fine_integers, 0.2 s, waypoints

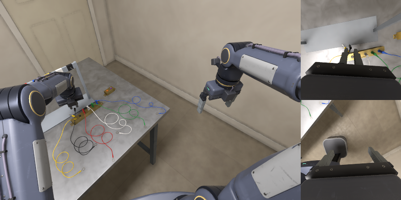R 365 -358 1069, 0 0 -100, 0 -100 0, 110. L 674 223 898, 26 14 -96, 26 -96 -7, 18. Camera 49 -21 1540, 65 -17 -74, -26 -97 0
36547,-35806,106899,-31402,2,28,11000,67411,22280,89844,-29823,-3864,-4218,1771

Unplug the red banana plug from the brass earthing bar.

36596,-35824,106873,-31406,2,17,11000,66500,19516,90202,-30373,-5752,-2225,1771
